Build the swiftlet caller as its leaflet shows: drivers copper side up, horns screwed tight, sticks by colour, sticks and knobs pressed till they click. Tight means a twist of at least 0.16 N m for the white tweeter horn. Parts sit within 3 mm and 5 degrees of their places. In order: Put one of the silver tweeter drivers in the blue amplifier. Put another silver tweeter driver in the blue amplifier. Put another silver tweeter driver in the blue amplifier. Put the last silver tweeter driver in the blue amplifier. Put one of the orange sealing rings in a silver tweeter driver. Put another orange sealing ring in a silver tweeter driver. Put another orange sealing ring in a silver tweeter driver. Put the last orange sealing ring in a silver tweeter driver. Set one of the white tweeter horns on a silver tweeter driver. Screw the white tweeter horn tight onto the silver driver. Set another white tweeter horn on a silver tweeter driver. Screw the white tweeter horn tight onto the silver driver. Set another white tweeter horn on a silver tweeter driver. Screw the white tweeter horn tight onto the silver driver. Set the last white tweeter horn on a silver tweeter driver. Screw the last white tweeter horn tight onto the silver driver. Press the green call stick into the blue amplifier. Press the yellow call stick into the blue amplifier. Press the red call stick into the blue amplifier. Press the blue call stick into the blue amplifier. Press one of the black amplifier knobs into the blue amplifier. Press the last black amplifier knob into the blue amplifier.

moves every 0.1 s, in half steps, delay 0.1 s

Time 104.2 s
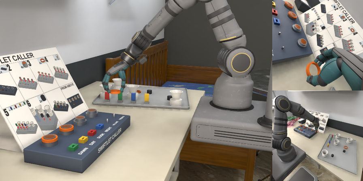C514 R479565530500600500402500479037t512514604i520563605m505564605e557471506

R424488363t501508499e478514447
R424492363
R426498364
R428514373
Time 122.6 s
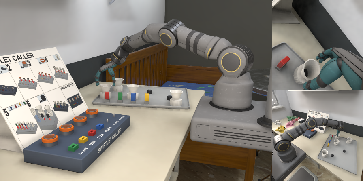C514 R464576603500600500401500514065t512500604i520578606m505578605e535511541

R500506500t500505500i500497500m500495500
Rt500505500i500496500m500495500
Rt500505500m500495500
Rt500505500i500496500m500495500
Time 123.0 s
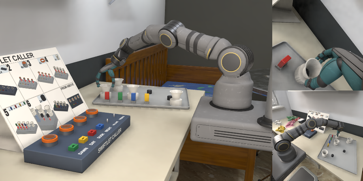C514 R464577603500600500401500514056t513506604i520575606m505573605e535512541

Rt500499500i500496500m500500499
Rt500499500m500501500
R500494500t500504500i500501500m500498500
R504474499t501510500i499500500m500495500e498488489
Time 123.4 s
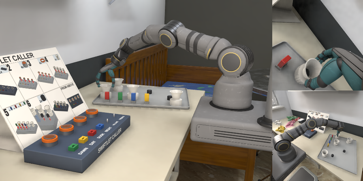C514 R464577603500600500401500514055t513505604i520572606m505572605e535512541

R512448492t501511500i499499500
R528418477i500497500m500495499
R548400461t500508500i500496500
R564394449
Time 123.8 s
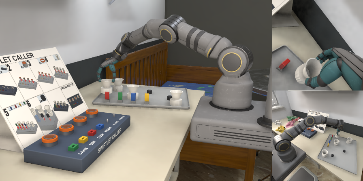C514 R467568601500600500401500514052t513508605i520573606m505571605e535507538

R570404443
R561442448
R547478462
R528502477
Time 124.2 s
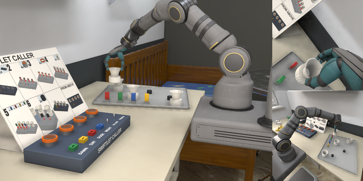C514 R477554593500600501401500515052t513507605i520573606m505571605e542488527

hold
hold
hold
hold
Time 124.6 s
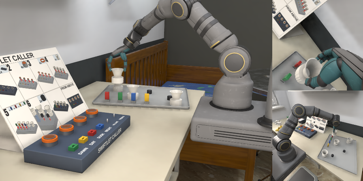C514 R480555590500600500401500514052t513507605i520573606m505571605e544485525

B497500500
B488500500
B481500500
B482500500
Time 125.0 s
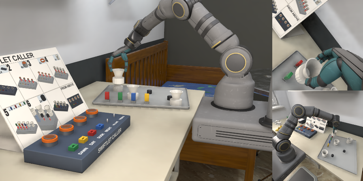C514 R482555590501600500401501514052t513507605i520573606m505571605e545485525

Rt499508499 B492503503
B501513512
R494504500500500500500 B506528526
B507543539
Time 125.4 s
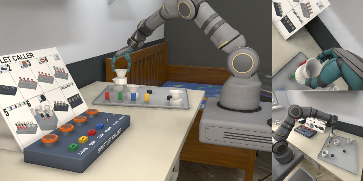C514 R482555584500600500401500512052t512508604i520572606m505571605e549485521

B507553548
B508558553
R500498500 B508557553
B507551547
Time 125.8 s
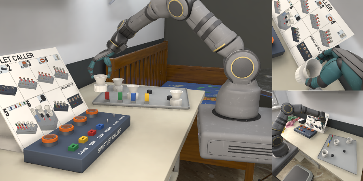C514 R462555545500600500400500498052t512508604i520572606m505571605e537485495

B505540537
B504526524
hold
hold
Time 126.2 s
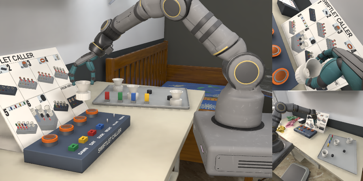C514 R452555517500600501401500489052t512508604i520572606m505571605e531485472

hold
hold
hold
hold
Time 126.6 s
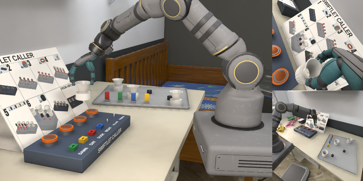C514 R452555518500600500401500489052t512508604i520572606m505571605e531485471

hold
R497498474500484500500
R492496443500466500500
R486494403500444500500
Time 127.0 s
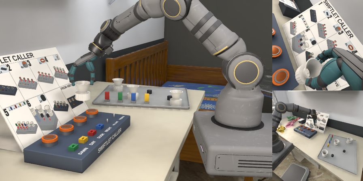C514 R452555516500600500401500485052t512508604i520572606m505571605e531485471

R481492376500428500500
R479492359500416500500
R479492352499410498500
R480492349497410499500
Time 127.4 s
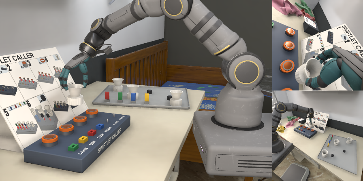C514 R448554496500600501416500446052t512508604i520572606m505571605e530485469

R480492349497410499500e465536478
R478494350498410501500
R478498350500410500500
R479508355500412500500
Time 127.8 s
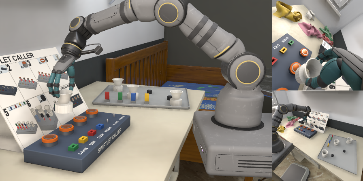C514 R444553471500600501454500411052t512508604i520572606m505571605e525490466

R482520365499420498500
R486536394497438499500
R491544428497458499500
R496534463498478501500
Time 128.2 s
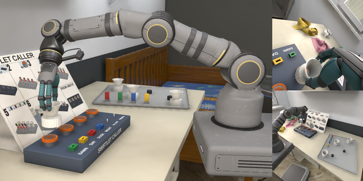C514 R441557449501600501496501400052t512508604i520572606m505571605e516504463

R499518485t501508500
hold
hold
hold
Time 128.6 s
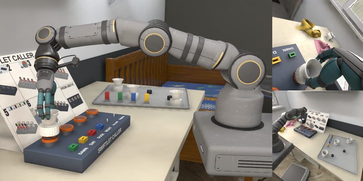C514 R441560446500600500503500400052t513508604i520572606m505571605e514510462

R501502502
R501506502
R501510502
R501512502
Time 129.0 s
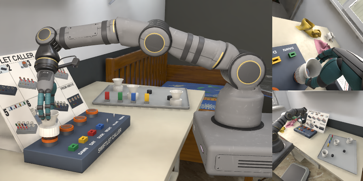C514 R441561446500600500503500400052t513508604i520572606m505571605e514510462

R501512502
R501512502
R500512500
R500514500
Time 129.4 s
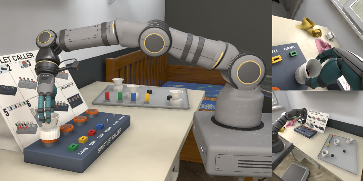C514 R441563446500600500503500400052t513508604i520572606m505571605e514510462

R500514500
R501512502
R501510502
R501508502
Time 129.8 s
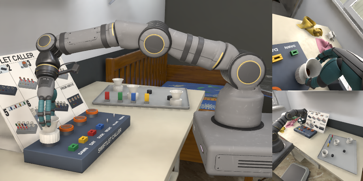C514 R441565446500600500503500400052t513508604i520572606m505571605e514511462

hold
hold
hold
R500500500500532500500
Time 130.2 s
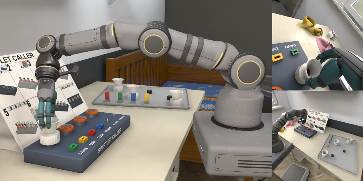C514 R441566446500600500503500400052t512508604i520572606m505572605e514511462

R500500500500568500500e540408469
R501498502500604500500
R503498501500624500500
R503498501500634500500
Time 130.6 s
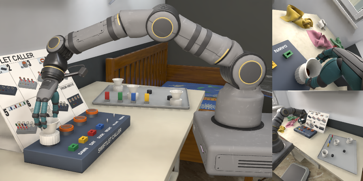C514 R440566446500600500464500407051t513508604i520572606m505571605e519499458

R503500501500638500500e575422437
R504500503502640499500
R504502503502640499500
R502504504502640499500
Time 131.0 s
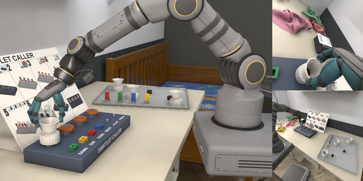C514 R441567446501600500408501460051t512509604i520572605m505571605e531485448

R500502504503640501500e540568331
R496496502504640503500t500504500i499496500m500494500
R497488499505640504500t499503500i499495500
R494486494505640504500t500506500i500493500m500496500
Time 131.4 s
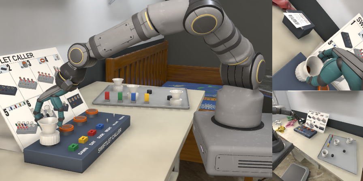C514 R441568447503600498408503538046t512511604i520571605m505567605e537492424

R495490496506638503500t501506500i500496500m500497500
R496492497505630502500t502503500i500499500m500499500
R497492499506612499500t503502500i500502500m500501500
R498492501504570500500t503501500i500503500m500502499
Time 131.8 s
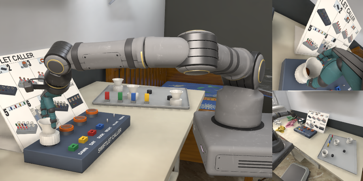C514 R441567446500600498461501592049t509508605i520570606m505568606e533514413

R499494503504524498500t503501500i500503500m500502499
R501496502502470499500t503500500i500503500m500502499e521494480
R501498502501430497500t503497500i500506500m500506500
R501498502502398499500t503493500i500507500m501509500
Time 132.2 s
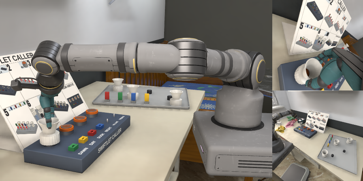C514 R440566446500600500471500596055t511506604i520574606m505572605e528518417

R502498504500378500500t501493500i500504500m501509500
R502500504500368500500t500496500m500504500
R504504503500364500500t500499500m499500500e516356585
R504504503501364502500t500501500m500498500
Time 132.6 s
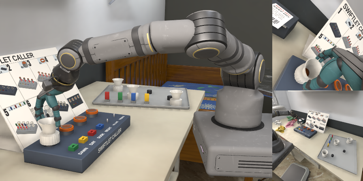C514 R441566446501600499417502555068t513499604i520579606m505580605e537505414

R503498501501364502500
R497490499500364504500
R495484498498362505500e458474641
R494486501496362505500e446514606
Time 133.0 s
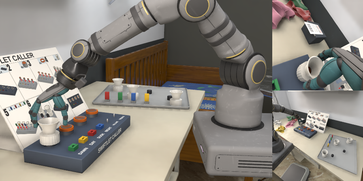C514 R441568446502600501402502481066t513500604i520579606m505579605e535485438

R494490501495360503500
R497494504496362500500
R498498505496364500500t500503500i500499500m500497500
R501500506497374499500t500505500i500497500m500495500
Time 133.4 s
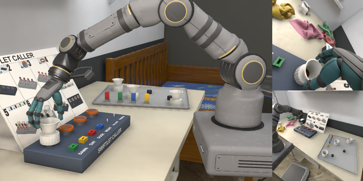C514 R440566445499600501445501416066t513500604i520579606m506578605e526489453

R501500506497390499500t500505500i500497500m500495500
R503502505499426498500t500505500i500497500m500495500
R505502504499460498500t499500500i500497500m500495500
Ri500497500m500495500
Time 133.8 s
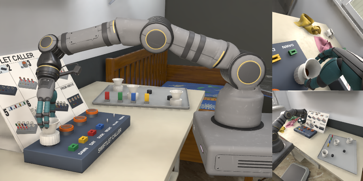C514 R440566446499600500500500400057t513505604i520575606m505573605e515507461

Ri500497500m500501500
Ri500496500m500501500
hold
R499498503i500501500
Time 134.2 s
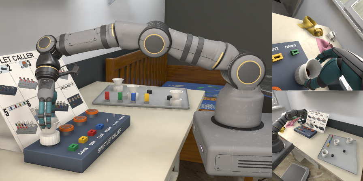C514 R441566446500600500504500400056t512504605i520572606m505573605e514511462

Rt500504500i500499500m500498500
Rt501509500i499497500m500496499
Rm500495499
R501498502500508500500t500508500i499495500m500495499
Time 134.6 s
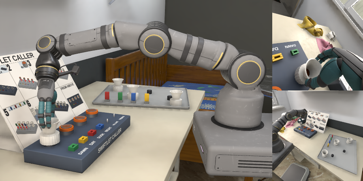C514 R441566446500600500504500400053t513507605i520572606m505572605e514511462

R500498500500538500500m500495500
R500498500500572500500e545402469
R501498502500606500500
R501498502500626500500
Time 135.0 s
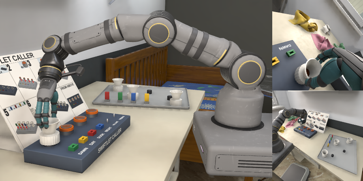C514 R440566446500600500479500402052t513506605i520571606m506571605e517503460

R501498502500636500500
R502500504500640500500
R502500504502640499500e566452417
R502502504502640499500
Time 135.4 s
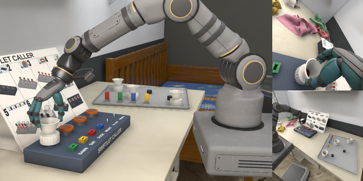C514 R441566446500600500416500445052t512506605i520571606m505571606e528486452

R502504504502638499500
R500502504503638501500
R499496503504638503500i500495500m500495499
R496490502506638503500t500504500i500494500
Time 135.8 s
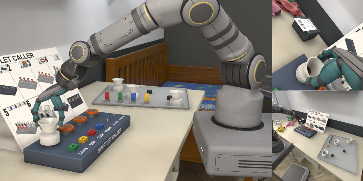C514 R441568446502600498402503522049t513510605i520572606m506570606e536487431

R497488499506640503500e487658405
R498490501505640502500t499504500i499497500m500498500e459640465
R500492500505632502500t500503500i499500500m500499500
R501494502504614500500t501502500i500502500m500501500
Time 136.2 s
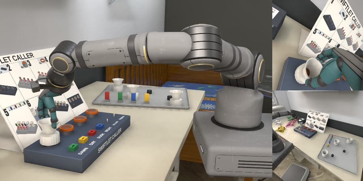C514 R440567446501600499447501585051t512506605i521570606m506570606e535511413

R502496504t502501500i500502500m500501500
R503498505502522499500t502500500i500502500m500502500
R502498504500470500500t501499500i500503500m500502500
R501498502500430500500t501496500i500506500m500507499
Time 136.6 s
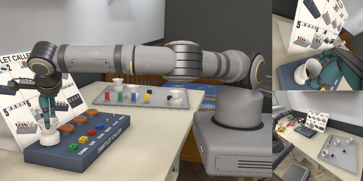C514 R441566446500600501481499598055t513505605i521573606m506572606e526520419

R501498502499396498500t500494500e566438458
R504500503500376500500i499503500
R504502503500366500500t499498500
R504504503498364501500
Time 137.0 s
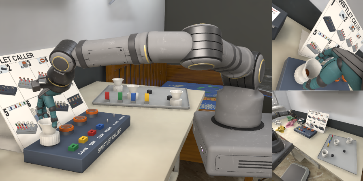C514 R440566446501600500430501572066t513499605i520578606m506578605e535511412

R504504503500364500500
R501498502499362503500e476380670
R499490498500362504500
R495484498498360505500
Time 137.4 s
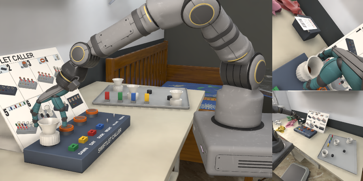C514 R442568446502600501400502501066t513500605i520578606m506579605e536488430

R495486498496360505500
R494490501495360503500
R496494502496360500500
R498496505496362500500t500502499m500497500
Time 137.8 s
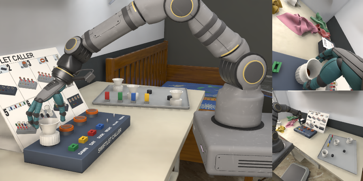C514 R441567445500600502429501429066t513500605i520578606m506579605e529486451

R501498506497372499500t500504499i500497499m500495500
R501500506497390499500t500504500m500495501
R503500505499426498500t500506500i500497499m500495500
Rt500502500i500494500m500495500
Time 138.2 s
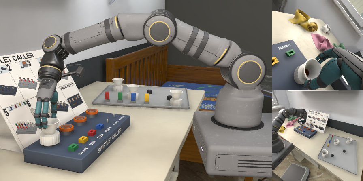C514 R440566446499600500493500400059t513503604i520575605m506574605e517503460

R505500504499486498500i500493500m500495500
Ri500494500m499500500
Rt500504500i500499500m500499499
R500498504t501509500i500498500m500497499
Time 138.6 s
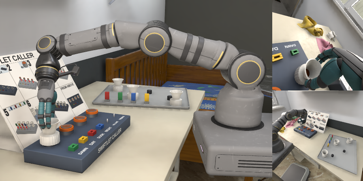C514 R441567446499600500504500400055t513504604i520571605m505572605e514510462

Rt501511500i500497500m501496499
Rt501509500i500496500m500495500
Ri500494500m500494500
R501498502500518500500
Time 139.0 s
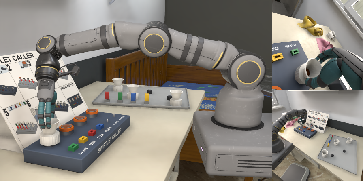C514 R441567446500600500503500400052t513507604i520572605m505572605e514511462

R501498502500550500500e530428475
R501498502500586500500
R503498501500614500500
R503498501500628500500
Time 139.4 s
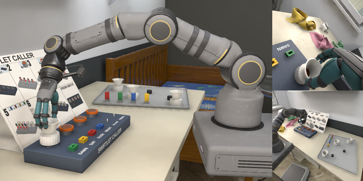C514 R440567446500600500473500404051t513507604i521571605m505571606e517502459

R503498501500634500500
R504498503500636500500
R504500503502638499500e562460412
R504502503502638499500
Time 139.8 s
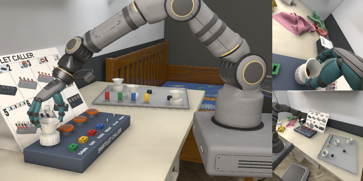C514 R441567446500600500414500450051t512507604i521571605m505571606e529486451

R502502504502638499500
R499500503503638501500
R498494501504638503500i498493500
R496488497505638504500t500507500i498491500m500495499e508654364
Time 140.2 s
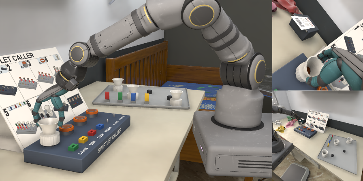C514 R441568447503600498404503527047t513510604i521570605m505568605e536489429

R496488497506638503500i498493500e484650420
R497490499506632503500t500505500i500497500m500498500e457628475
R500490500505622502500t501502500i501501500m500501500e439592522
R501492502505590502500t502501500i501502500m500502500e442560536
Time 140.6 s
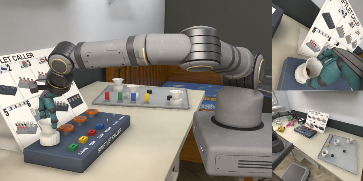C514 R441567446501600499450501587049t511507605i520569606m505568606e535512413

R501494502503548501500t503501500i500503500m500502500
R501498502502496499500t503500500i500503500m500502500
R499498503499450498500t502500500i500503500m500502500
R499498503499412498500t502494500i500507500m500509499
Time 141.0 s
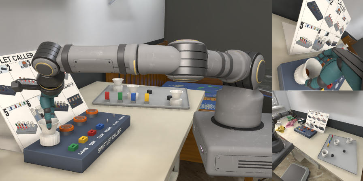C514 R441567446500600501472499596055t512505604i521573606m505571606e529519416

R501500502499388498500t500493500i500505500m501509499
R504500503500374500500e546386514
R504504503500368500500t499498500i499501500m500501500
R505504504500366500500t500501500
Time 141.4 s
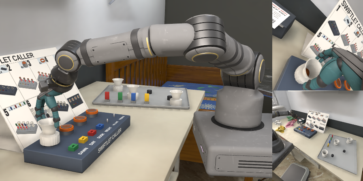C514 R441567446501600499421501561068t513499605i521578606m506580605e537507413

R502502504499366503500
R500494500499364503500t500501500e470410673
R495484498498364505500
R495484498497362504500
